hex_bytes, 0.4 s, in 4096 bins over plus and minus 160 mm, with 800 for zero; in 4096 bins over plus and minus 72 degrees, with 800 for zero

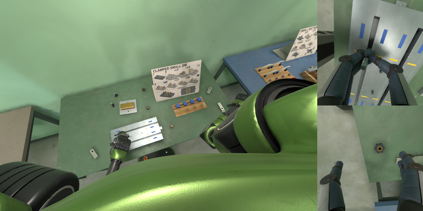R 554 855 275, 0 100 0, -25 0 97, 126, tips 0 -75 146, 12 74 147, -12 74 147. L -241 883 118, -4 99 -10, -44 7 90, 0, tips 0 4 144, 12 -3 145, -12 -2 145. Base. Camera 939, 0 90 43, 100 0 0

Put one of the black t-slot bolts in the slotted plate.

80080080080080080000080080080080080080080080080082C804803800800800FFF800800800800800800800800800800800800
